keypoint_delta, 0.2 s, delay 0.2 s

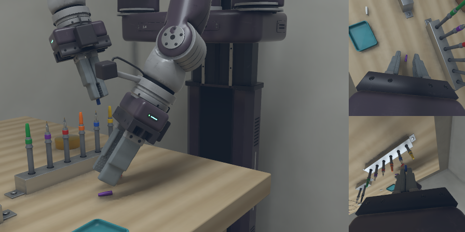R -141 108 682, 32 93 -16, 81 -18 55, 6. L -105 209 545, -52 83 -20, -37 -1 93, 34. Camera 251, 0 22 98, 100 1 0

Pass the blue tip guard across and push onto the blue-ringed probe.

R510500504488499488473508490 L500500500499500499499500499
